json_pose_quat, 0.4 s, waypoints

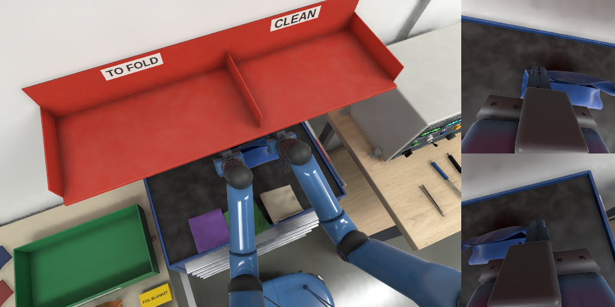R 703 -81 91, 72 3 -70, 4 -100 0, 4. L 687 110 92, 72 4 -69, 5 -100 -1, 3. Base. Camera 249 197 991, 43 -11 -90, -29 -96 -2
{"right": {"position": [0.703, -0.081, 0.091], "rotation": [0.009, -0.921, -0.020, -0.390], "gripper": 0.004}, "left": {"position": [0.687, 0.110, 0.092], "rotation": [0.012, -0.919, -0.020, -0.394], "gripper": 0.003}, "base": [0.000, 0.000, 0.000]}

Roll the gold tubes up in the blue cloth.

{"right": {"position": [0.695, -0.082, 0.087], "rotation": [0.009, -0.921, -0.020, -0.389]}, "left": {"position": [0.679, 0.109, 0.087], "rotation": [0.012, -0.920, -0.019, -0.392], "gripper": 0.004}}
